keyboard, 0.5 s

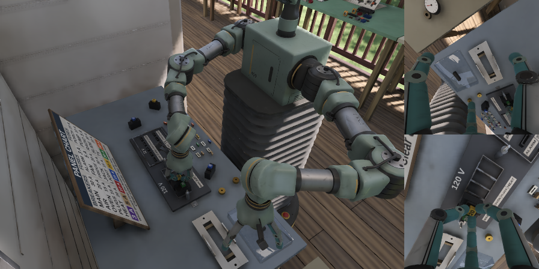R -90 809 621, -9 99 10, 86 3 51, 15, tips 0 -14 146, 14 8 146, -13 8 147. L 126 703 353, 0 100 0, -85 0 -53, 142, tips 0 82 147, 71 -41 147, -71 -41 147. Base. Camera 901, 0 69 72, 100 1 0

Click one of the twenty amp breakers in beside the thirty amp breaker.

R> d3 f5 q1 x15
